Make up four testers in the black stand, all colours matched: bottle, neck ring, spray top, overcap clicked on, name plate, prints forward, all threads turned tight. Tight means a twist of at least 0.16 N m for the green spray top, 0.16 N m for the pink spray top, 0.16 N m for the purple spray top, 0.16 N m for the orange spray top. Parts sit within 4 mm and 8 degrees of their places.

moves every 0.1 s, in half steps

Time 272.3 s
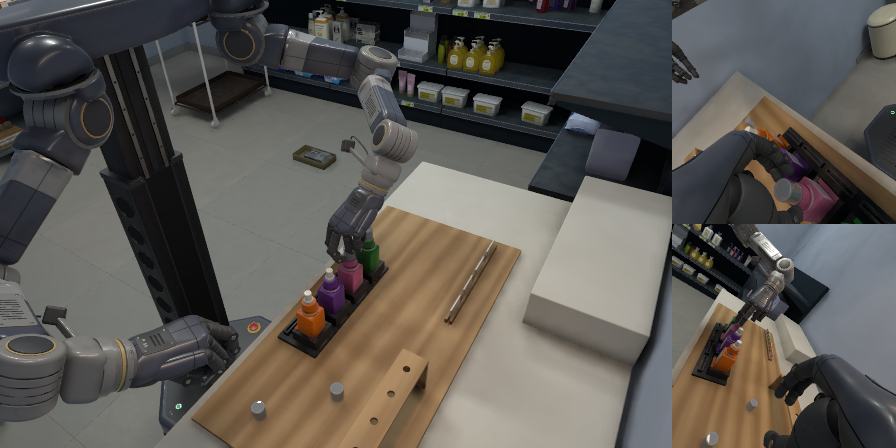C539 R450642352527594521574466558035t515522624i524572625m506572625r490540566l478540559e363622372 L498665436502600503575497566032t515477624i524429625m507429625r490459562l478460557e515609526

R500502506500502500500t500499500i500501500 L507448513499496501500r500500502e507476513
R504520513497512506500 L522436534496490504500r500500502e504476544
R508542520494524511500 L539436557493482507500r500500502l501500501e495484572
R514564531490536515500 L549444570490478510500e485496585
R518580538489546520500 L557458578490478510500r500501502e475504589
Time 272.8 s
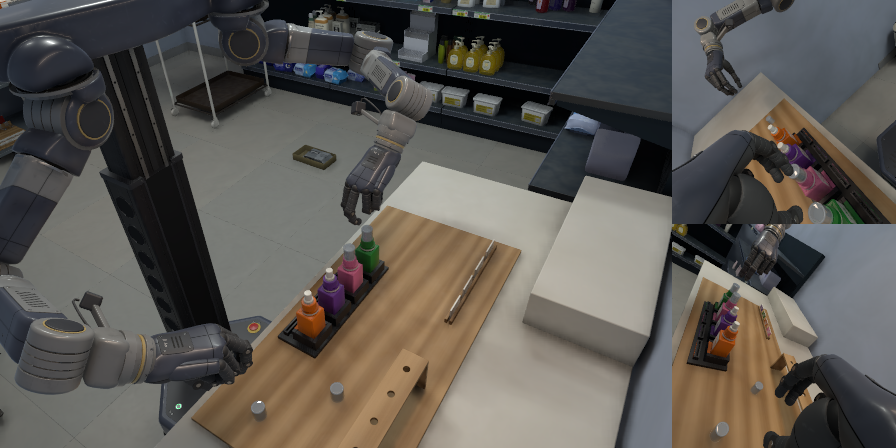C539 R452654356521597511588477541037t515521624i524573625m506572625r490540566l478540559e359627378 L507649449496600496564505576032t515477624i523429625m507429625r490459565l479460559e513604541

R521588538490550524500 L567470591487476510500l500501501e464512592
R522590537493552524500 L576478602486472511500e451518596
R522588534496550524500 L577488604486472508500e447522583
R520580531498544521500 L574492601487474507500e449518568
R511562520498528513500 L570492597487474507500e453516555
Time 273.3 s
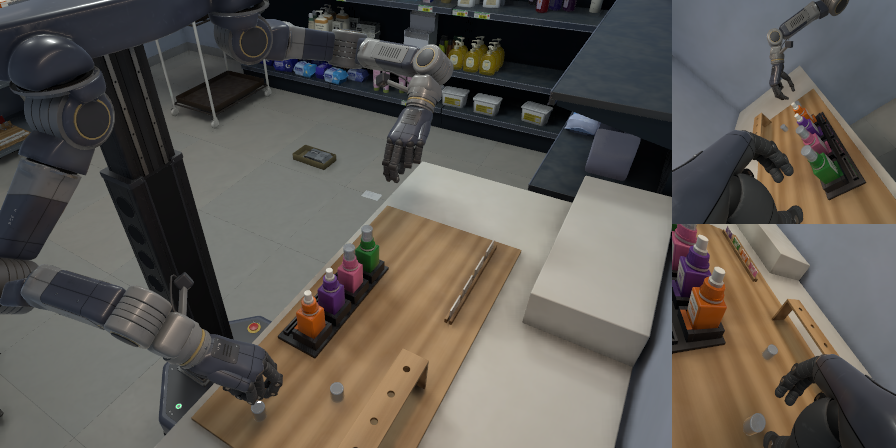C539 R457678365502600501600498500037t515521624i524573625m506572625r490540566l478540559e358637388 L527644476491598481542521588032t515477624i523429625m507429625r490460566l479461560e499609565

R503540509497512506500 L569492595487474507500e457512545
R499520501 L566494592487474504500e463512534
R497506500500502500500 L563494587489476503500e470510524
L549494570491482503500e483504514
L532496547493488501500e491500508
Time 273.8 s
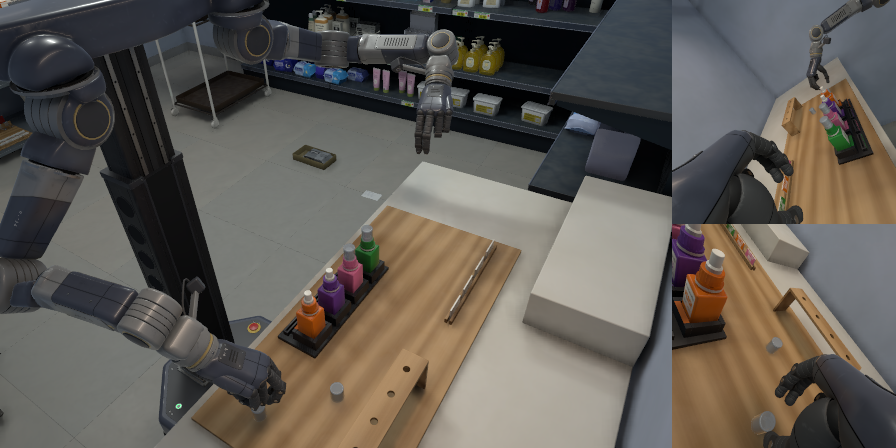C539 R458682366500600500600500496037t515521624i524573625m506572625r490540566l478540559e359639390 L543643499493594468522533592032t515477624i523429625m507429625r490460566l479461560e490612574

L515498524
L503498506500498500500
hold
hold
hold
hold
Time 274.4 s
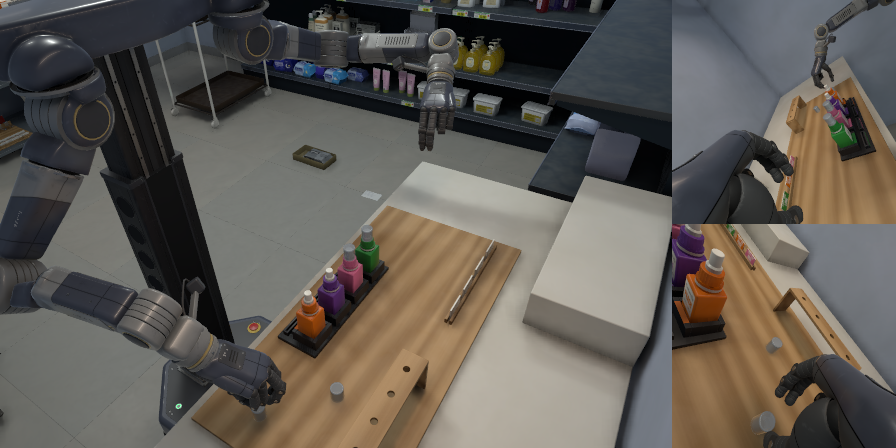C539 R458682366500600500600500496037t515521624i524573625m506572625r490540566l478540559e359639390 L544642500493594467520534592032t515477624i523429625m507429625r490460566l479461560e489612574

hold
R496500499
L496498499
hold
hold
hold
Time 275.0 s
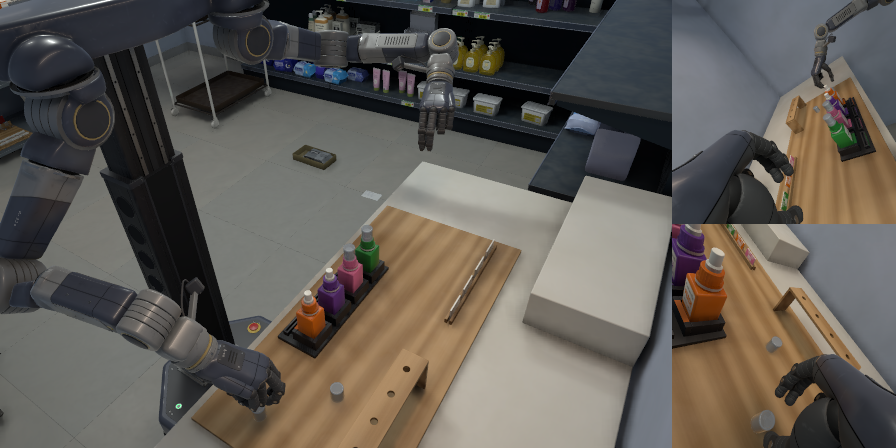C539 R457682365500600500600500496037t515521624i524573625m506572625r490540566l478540559e359639390 L544642500493594467520534592032t515477624i523429625m507429625r490460566l479461560e489612574

R500522500
R501544499
R500550500
R499542501t500504500i500497500m500496500
R497524500t500510500i500489500m500490500
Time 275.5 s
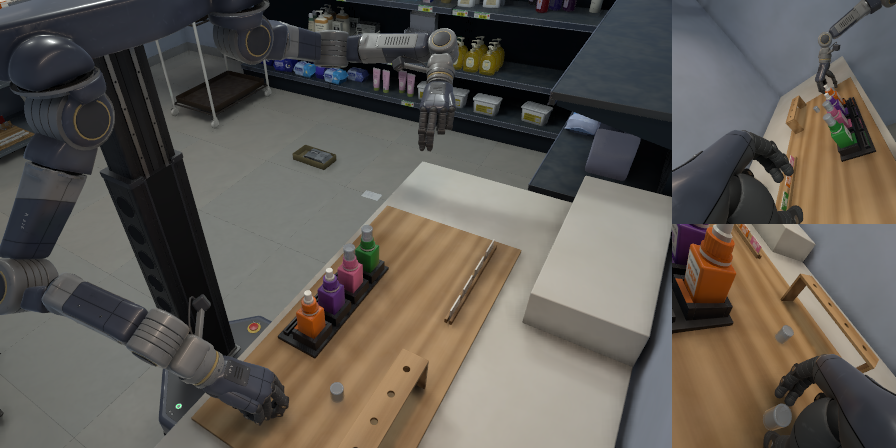C539 R458693365500600500600500496033t515523624i524571625m506570625r490540566l478540559e360642393 L544642500493594467520534592032t515477624i523429625m507429625r490460566l479461560e489612574

Rt500508499i499497500m500497499r500500499
Rt500502500i500499500m500498500r499500500
Rt500501500i500499500m500499500
Rt501512497i499491499m500492499r500501499l501500499
Rt500502500i500498500m500498500r501500500l501499500
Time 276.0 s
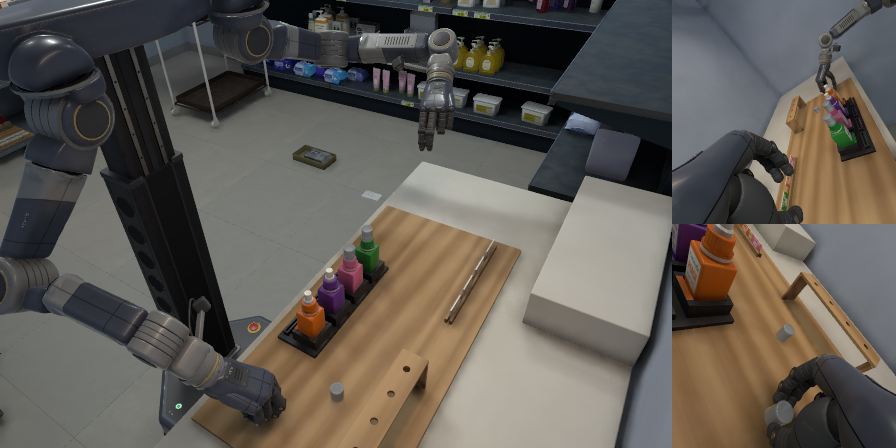C539 R458693365500600500600500496018t516531624i524564625m506564625r490540565l479540559e360642393 L544642500493594467520534592032t515477624i523429625m507429625r490460566l479461560e489612574

Rt500503500i500499500m500499500
Rt501512496i499495498m499494497r500500498l500500499
Rt502522492i498490497m499490496l500500497
R499496501t501519493r500500497l501500497
R499472501i499490497m500490496r500500497l501501497
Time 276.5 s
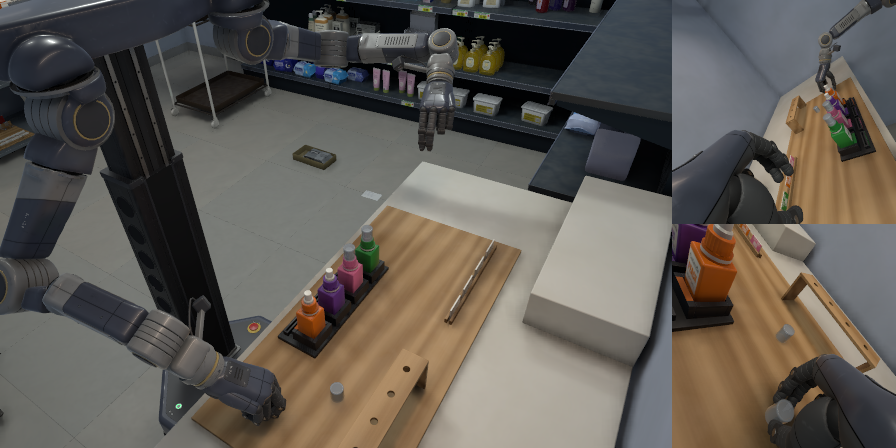C539 R458693365500600500600500496016t516533623i523564625m506564625r490540563l479539557e360642393 L544642500493594467520534592032t515477624i523429625m507429625r490460566l479461560e489612574

R500444503500496500500t501516494r500500497
R503424511500486500500t501516495r500500497l500500498
R508414520500474500500t500515495i499491498m500491497r500500497l500500498e503460449
R515416533500462500500i499492498m500492497l500500498
R522422543500454500500t500514495i499493498r499501498l500501498
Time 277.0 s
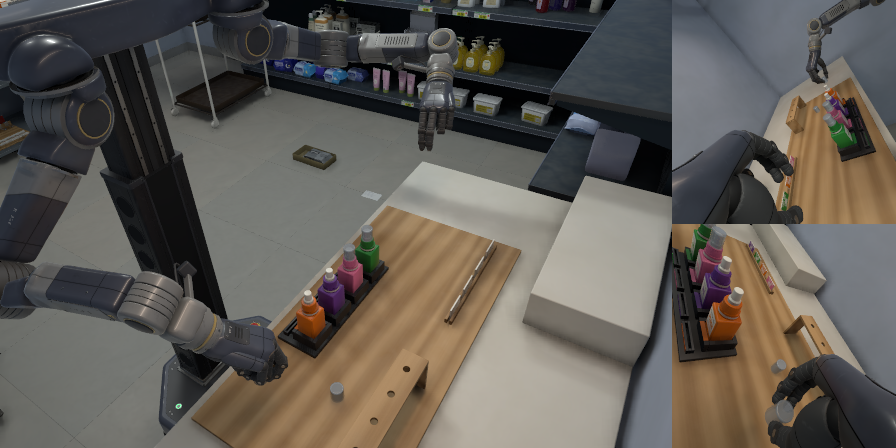C539 R461671371500600500598500519016t515532623i524563625m506563625r491540559l479540553e361634383 L544642500493594467520534592032t515477624i523429625m507429625r490460566l479461560e489612574

R531434560500448500500t501513496i498494498m500493497r499501498l500501498
R540446575500444500500t501511497
R549458592500440500500i499495498m500494498r500501499l500501499e572468451
R553468602500440500500e588470458
R553476599501444499500r500502499e594476470
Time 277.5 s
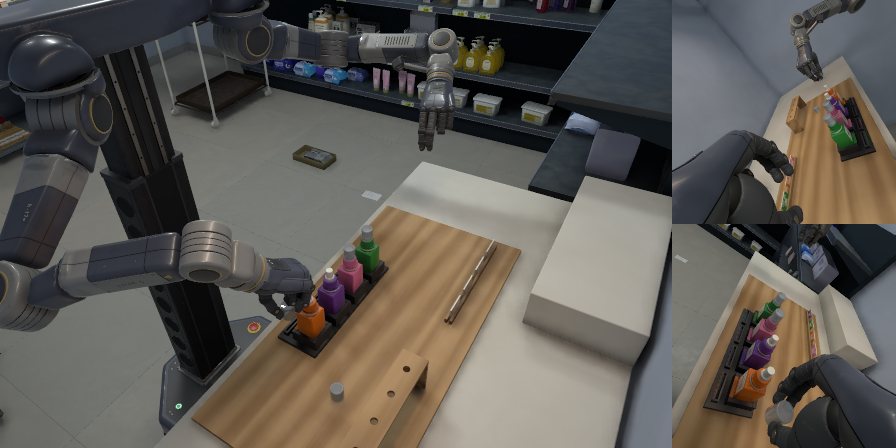C539 R473658395500600499573501568016t515532624i524563625m506563625r490541557l478542551e379625370 L544642500493594467520534592032t515477624i523429625m507429625r490460566l479461560e489612574

R547482588501450499500
R531494562500464500500
R517506537501480499500 L497498500
R506506514501492499500
R497502503
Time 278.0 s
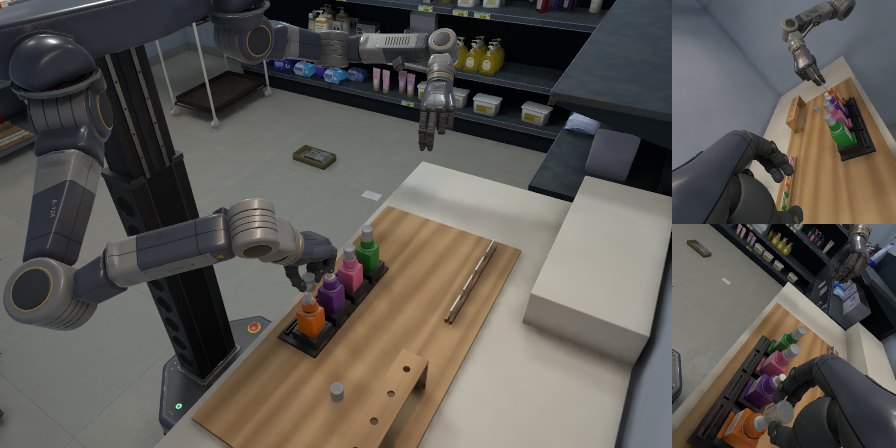C539 R480658407500600500555500583016t515532624i524563625m506563625r490543556l478542551e394623368 L544642500493594467520534592032t515477624i523429625m507429625r490460566l479461560e489612574

hold
R497500500
R497502500t501516495i499493498m500492497
R494512497t502525490i498488496m499487494
R492524494503500500500t503528488i498486495m499485493
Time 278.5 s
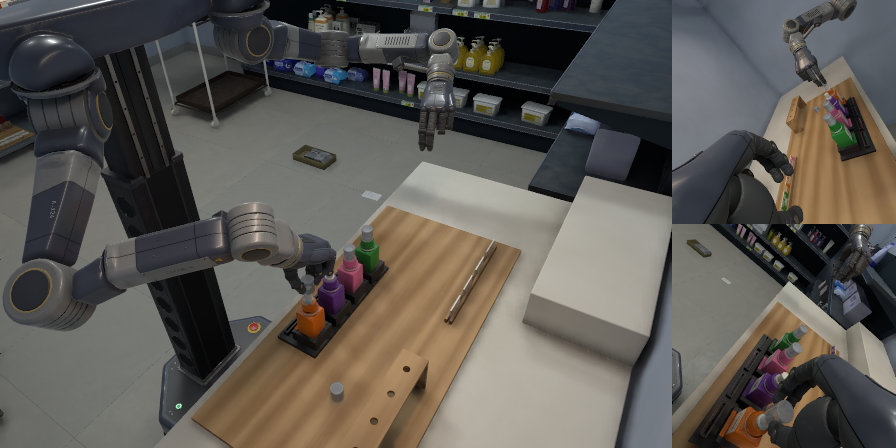C539 R479660407501600500555500583015t515533623i524563625m506563625r490543556l478542551e393623369 L544643500493594467520534592032t515477624i523429625m507429625r490460566l479461560e489612574

R493532496t503529488i498485495 L497498500
R496534499m500485493
R497528500
R497522500i497486495e501502501
R497520500
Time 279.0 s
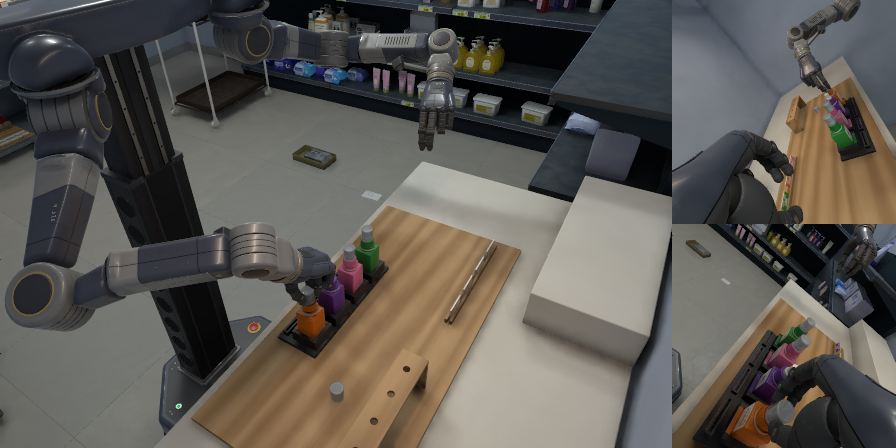C539 R479666406501600501555498583015t515533624i524562624m506563624r490543556l478542551e391627371 L544642500493594467520534592032t515477624i523429625m507429625r490460566l479461560e489612574

R497524500
R497524500499498501500
hold
R497512500
R496500499
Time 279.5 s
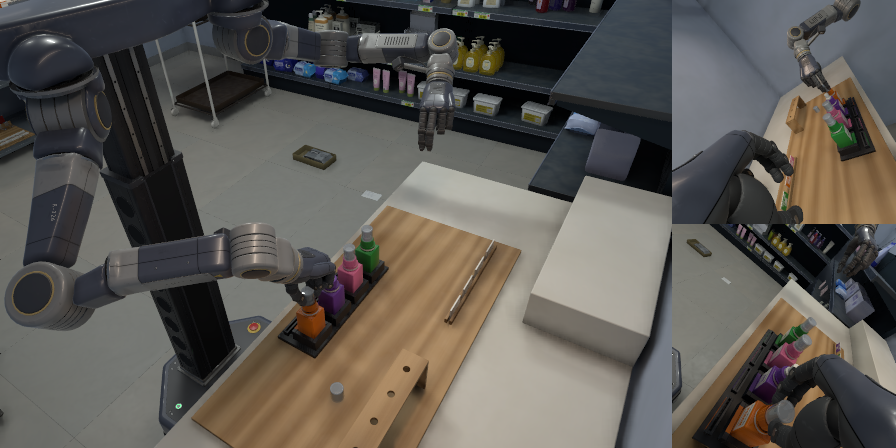C539 R479666406501600501555499584015t515533624i524562624m506562624r490543556l478542551e392627371 L544643500493594467520534592032t515477624i523429625m507429625r490460566l479461560e489612574

R497492500
R497488500
R496488501
hold
hold
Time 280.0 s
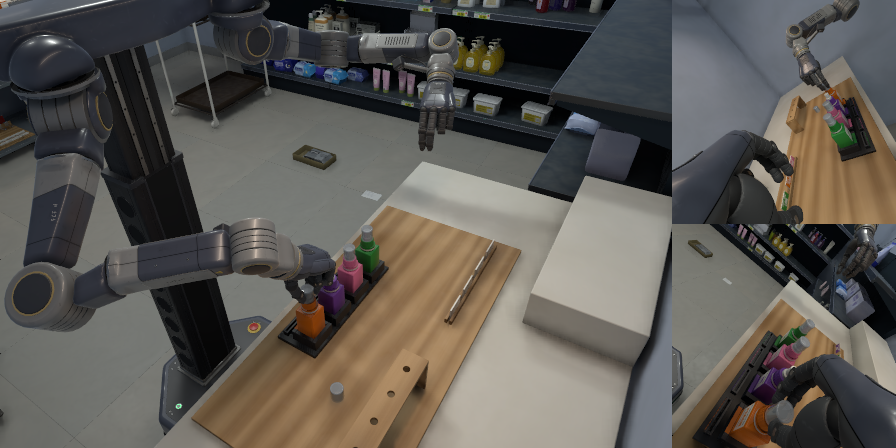C539 R479665406501600501555499584015t515533624i524562624m506563624r490543556l478542551e392626370 L544642500493594467520534592032t515477624i523429625m507429625r490460566l479461560e489612574

hold
R499506499
R497512500t502523492i498490497m500489496
Rt501508498i499496499m500496499
R497502500t500499500i500501500m500501500
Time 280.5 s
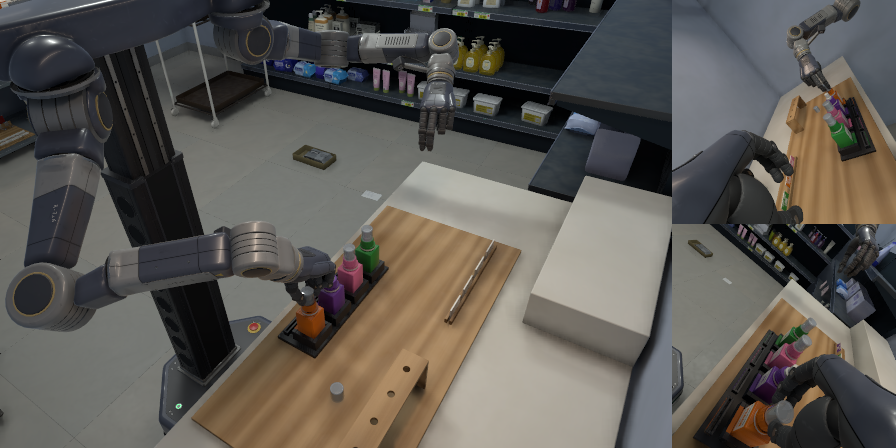C539 R479666406501600501555499584016t515532624i524563625m506563625r490543556l478542551e392626371 L544642500493594467520534592032t515477624i523429625m507429625r490460566l479461560e489612574

Rt500498500i500502500m500502500
Rt500497500i500503500m500503500
Rt500497500i500504500m500504500
Rt500493500i500507500m500507500r500500503l500499501
Ri500504500m500504500r500499504l501498505
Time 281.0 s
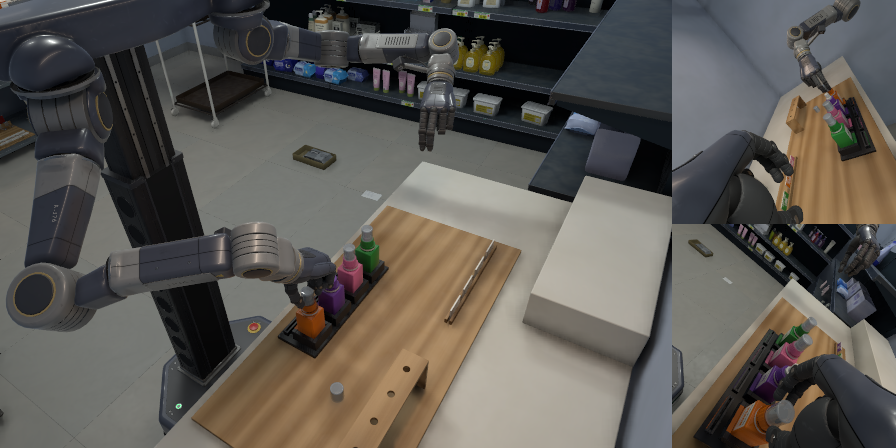C539 R479666406500600500555499584029t515525624i524570625m506570625r490542558l478541552e392627371 L544642500493594467520534592032t515477624i523429625m507429625r490460566l479461560e489612574

Rt500496500r500498507l500499504
Rr500499504l500499503
R497494500i499500501m500500501r500501503l500500502
R499474496500502500500r500500502
R501454490500506500500r500500502l500500502
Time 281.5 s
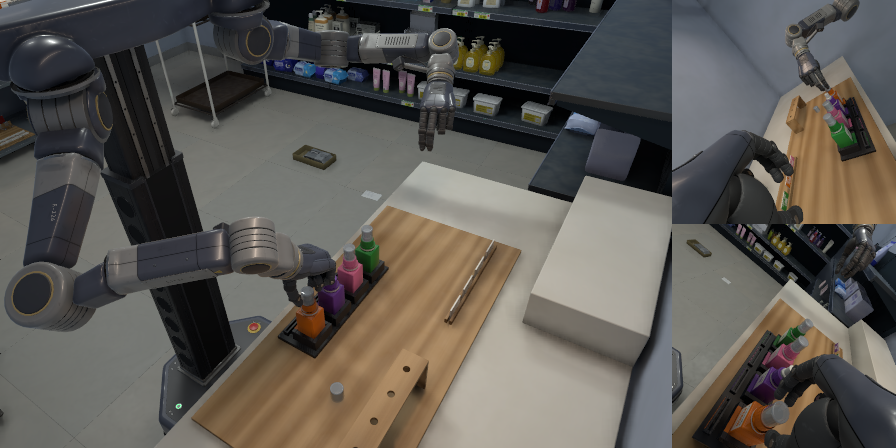C539 R479663406501600500556499583033t515523624i524570626m506571626r490541564l478540557e392626370 L544642500493594467520534592032t515477624i523429625m507429625r490460566l479461560e489612574

R507450473500518500500e502474484
R514462455500532500500t500498500i500502500m500502500r500499501l500500502e494478486
R520502435500544500500r500499501e487498498
R525544422500552500500r500499501l501500501e486518511
R526566421500552500500e486526517
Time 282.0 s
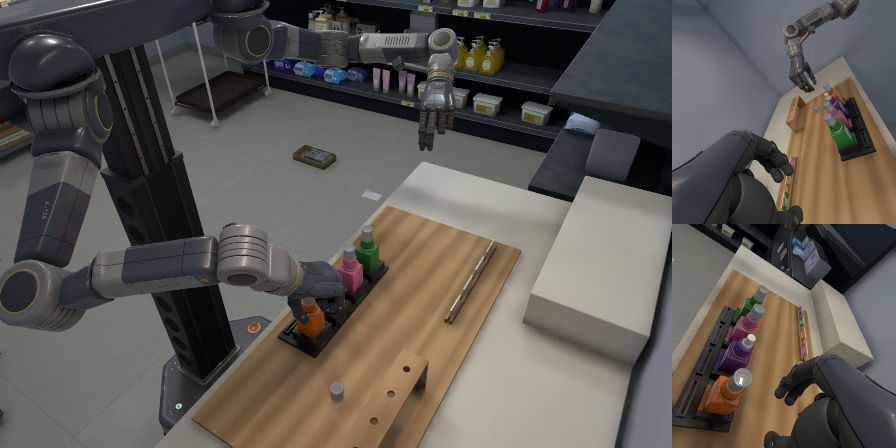C539 R485663390500600501582500557036t515521624i523572626m506572626r490540566l478540559e390624369 L544642500493594467520534592032t515477624i523429625m507429625r490460566l479461560e489612574

R525574425500550500500l501499501e493528518
R523574429499548499500e498526518
R520570435499544499500
R513556456499530499500
R506540480499516499500
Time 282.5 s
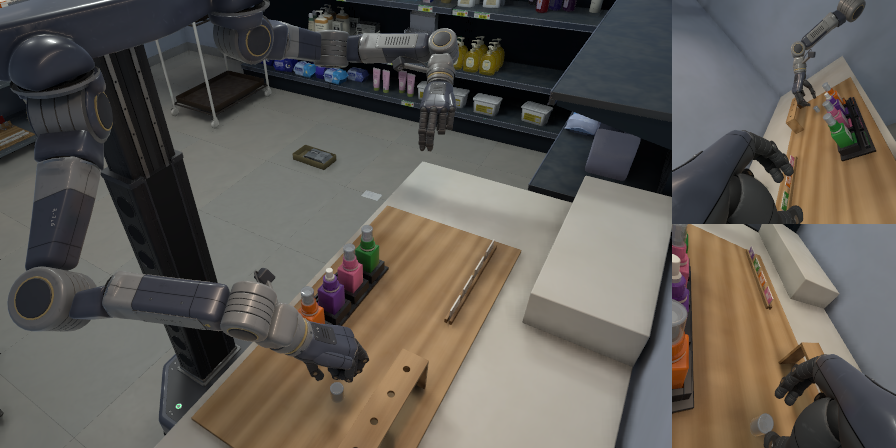C539 R491680375500600501597500524036t515521624i523572626m506573626r490540566l479539560e389630373 L544642500493594467520534592032t515477624i523429625m507429625r490460566l479461560e489612574

R500522494
hold
hold
hold
R499520499499500501500
R499542499
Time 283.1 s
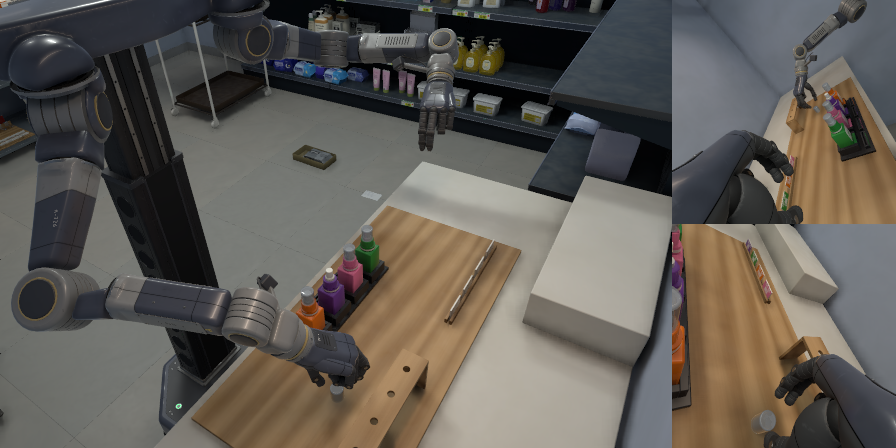C539 R491684374500600500598500522036t515521624i523572626m506573626r490540566l479539560e390632375 L544642500493594467520534592032t515477624i523429625m507429625r490460566l479461560e489612574

R499548501
R499540501t500504501i500495500m500495500
R497522500t500510501i500494500m500494500
Rt500505500i500494500m500494500
Rt500507500i500494500m500494500
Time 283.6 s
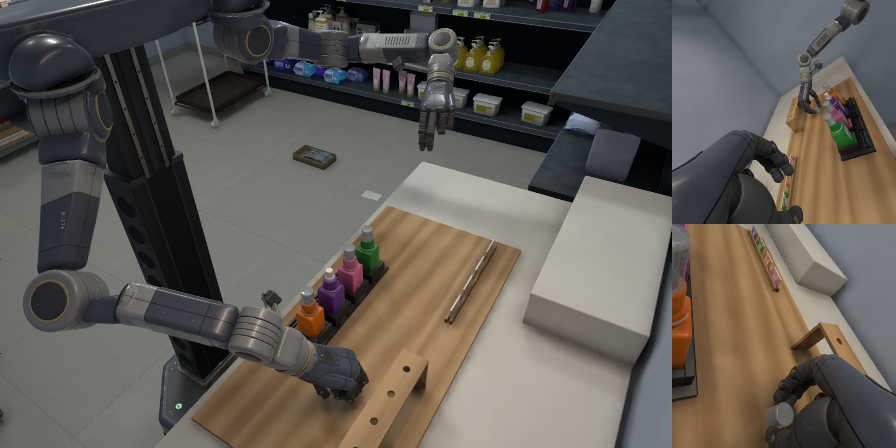C539 R492693374500600500598500522024t515528625i524567626m506567626r490540566l479539560e390635378 L544642500493594467520534592032t515477624i523429625m507429625r490460566l479461560e489612574

Rt500505498i500497499m500498499
Rt501512497i499494498m500495498r500501498l500501498
R497494500t501516495i499493498m500493497r500500497l501500497e501494493
R499470501t501516495i499492498m499492497l501500497e499486487
R499446504500504500500t501516495i499491498m499492497r500500497l501500497e496482484
